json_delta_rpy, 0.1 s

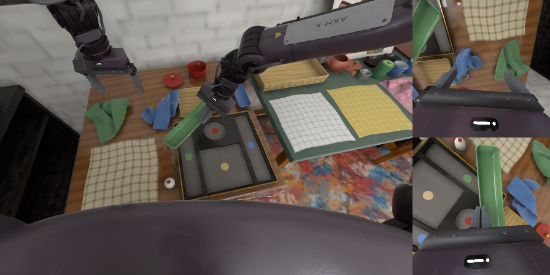R 465 10 812, -15 43 -89, 60 76 26, 2. L 506 266 912, 0 0 -100, 0 100 0, 110. Base. Head 0 60. Camera 122 1 1279, 50 0 -87, 0 -100 0

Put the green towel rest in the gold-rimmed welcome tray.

{"right": {"position": {"x": -6.7, "y": 2.7, "z": 0.1}, "rotation": {"roll": 0.1, "pitch": 0.4, "yaw": 3.8}, "grip": 0.00}}
